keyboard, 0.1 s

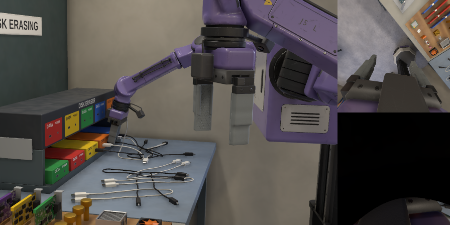R -208 381 1704, -23 97 5, 19 0 98, 11. L 80 131 672, -1 100 0, -43 -1 90, 94. Base. Camera 1292, 0 16 99, 100 -2 0

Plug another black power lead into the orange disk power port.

R> d18 f5 s4 q1 l3 x11
